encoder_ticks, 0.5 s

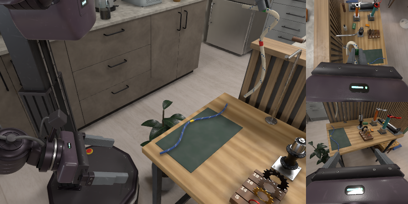R joints 1 114 -96 118 64 19 -113, 285 -444 224, 83 33 -46, 42 -90 13, 110. L joints 95 7 -63 46 -80 -6 -107, 687 -34 454, 34 -46 -82, -81 -59 0, 11. Torso joints 820. Camera 391 -772 643, -4 79 -61, 100 5 0
2058,3345,960,3386,2773,2270,761,110,3134,2132,1334,2567,1140,1979,825,11,820

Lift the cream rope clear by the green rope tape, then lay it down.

2058,3344,960,3385,2774,2270,761,110,3009,2168,1308,2679,1216,1963,787,0,820
